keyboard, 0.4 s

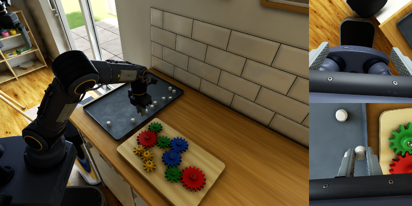R -77 647 646, 0 100 0, 71 0 -70, 20. L -600 341 755, 0 100 0, 100 0 1, 110. Base. Camera 1627, -1 67 74, 100 2 0

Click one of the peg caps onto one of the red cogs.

R> d2 r10 s3 x20
